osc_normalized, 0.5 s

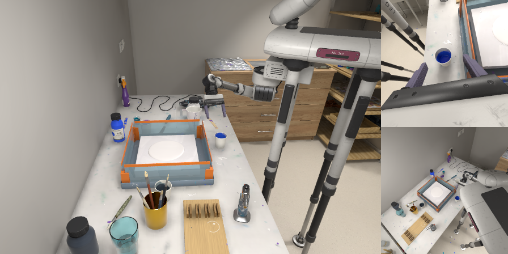R 469 49 164, -48 59 -66, 77 63 1, 87. Base. Camera 40 1225 797, 39 -78 -50, -89 -45 1

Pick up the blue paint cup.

[-0.071, -0.006, -0.135, 0.021, 0.018, 0.049, -0.58, 0.000, 0.000, 0.000]
